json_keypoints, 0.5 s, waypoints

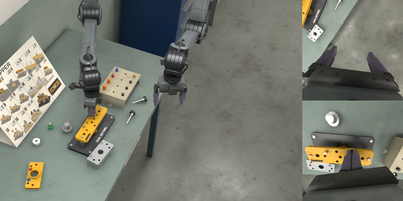R 347 -269 90, 0 0 -100, -97 25 0, 7. L 490 29 293, 0 0 -100, 0 100 0, 94. Base. Camera 1592 -303 1461, -68 16 -72, 14 99 8
{"right": {"points": [346.9, -268.6, 209.9, 360.2, -272.4, 89.9, 334.4, -265.8, 89.8]}, "left": {"points": [489.9, 28.5, 413.1, 489.9, 85.6, 293.1, 490.0, -28.4, 293.1]}, "base": [0.0, 0.0, 0.000]}

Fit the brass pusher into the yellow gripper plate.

{"right": {"points": [346.9, -268.5, 208.9, 367.4, -274.3, 89.0, 327.1, -263.9, 88.8]}}
